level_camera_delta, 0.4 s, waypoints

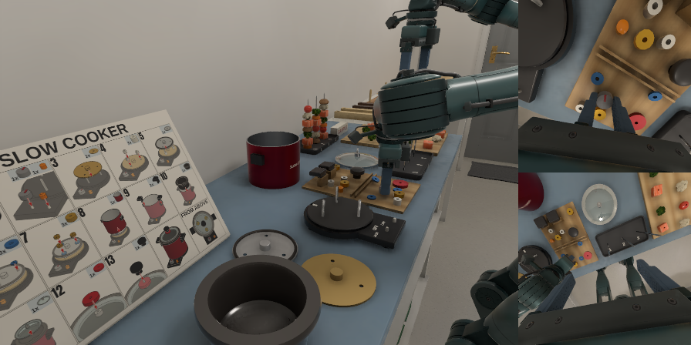R 404 113 897, 0 100 0, 70 0 71, 110. L 303 365 747, 0 100 -1, 33 1 94, 27. Base. Camera 399, -2 38 92, 100 4 0

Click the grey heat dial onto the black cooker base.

R500500500 L480475434501517499473 B500500500
